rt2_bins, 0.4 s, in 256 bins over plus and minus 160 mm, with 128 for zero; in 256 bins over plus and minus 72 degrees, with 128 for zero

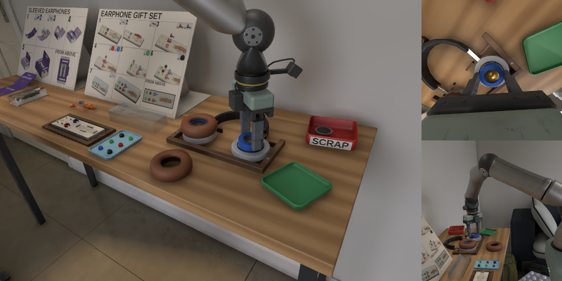R 523 -380 43, 0 0 -100, -67 -74 0, 54. Camera 29 -608 374, 70 48 -53, 53 -84 -6

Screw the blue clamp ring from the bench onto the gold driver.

0 129 128 128 128 128 128 102
